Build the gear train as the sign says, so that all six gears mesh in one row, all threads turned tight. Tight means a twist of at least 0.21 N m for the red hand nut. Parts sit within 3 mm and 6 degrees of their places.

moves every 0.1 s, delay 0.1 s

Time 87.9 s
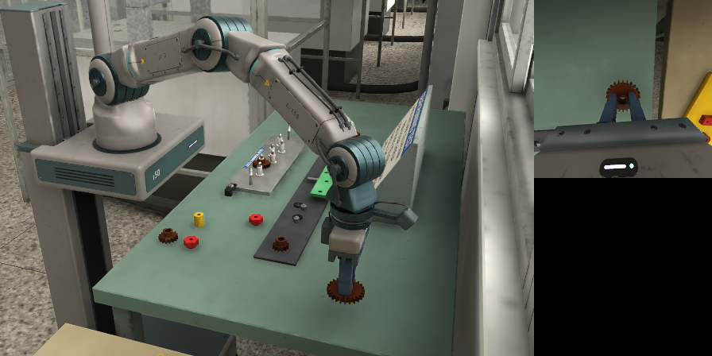C525 R530639445501600500469500405021e476548507

R484486556
R483493557
R483497558
R483499558
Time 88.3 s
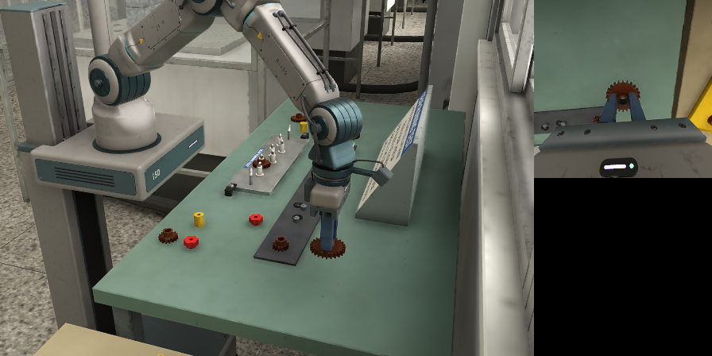C525 R523632467500600499468499405021e473527522

R484500558
R484500558
R484500558
R483499557
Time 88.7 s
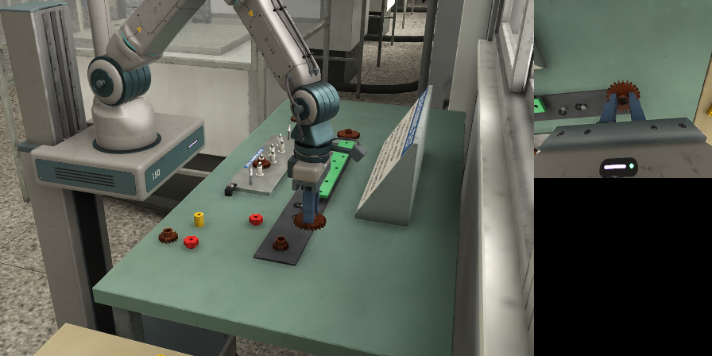C525 R517632491500600500468500405021e469515535

R483499557
R484500557
R484500557
R484500557
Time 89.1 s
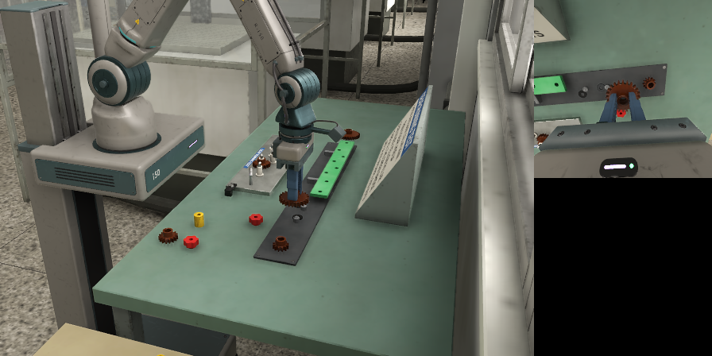C525 R510632514500600500468500405021e464506547

R484499557500501500500
R484499558
R484499558
R483500557
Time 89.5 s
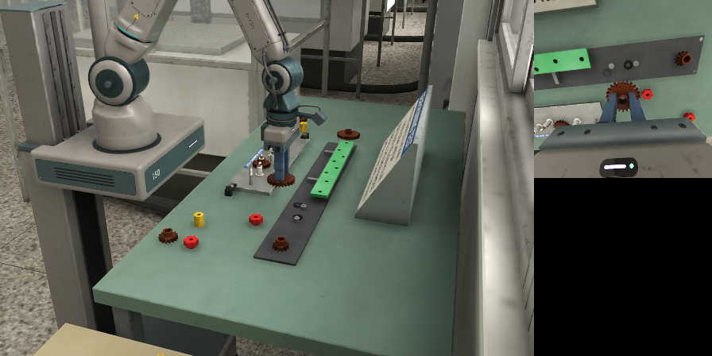C525 R504632537500600499467500406021e458501558

R484500557
R484500557
R484500557
R485502554
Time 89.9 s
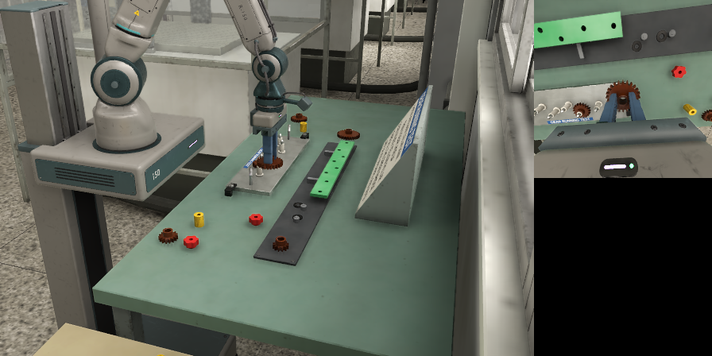C525 R497632561500600500467500406021e453498569

R486506548
R490516531
R496523514
R500521503
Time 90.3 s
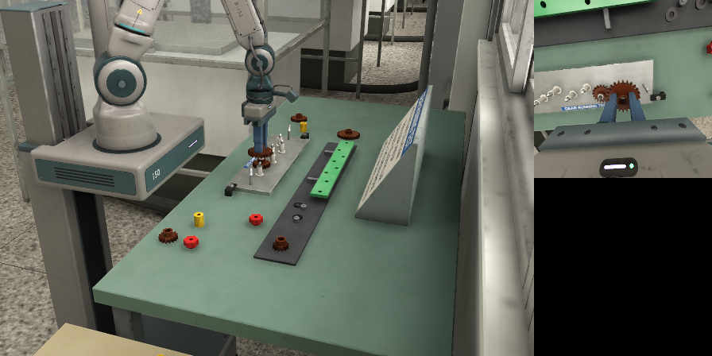C525 R491635580500600500467500406021e452498579

R500514500
R499506500
hold
hold
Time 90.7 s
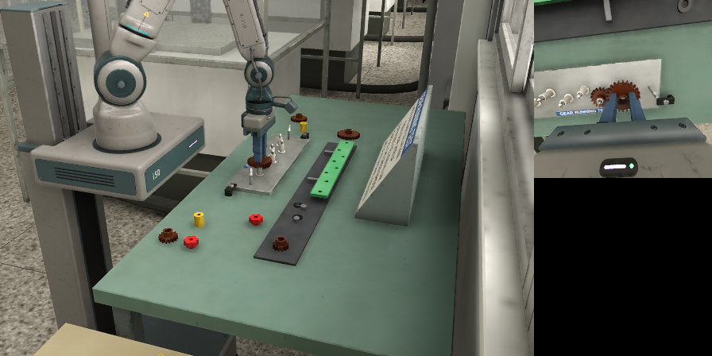C525 R491641581500600500467500406021e458501580

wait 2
R500501500
R500502500
R500504500
R500505500
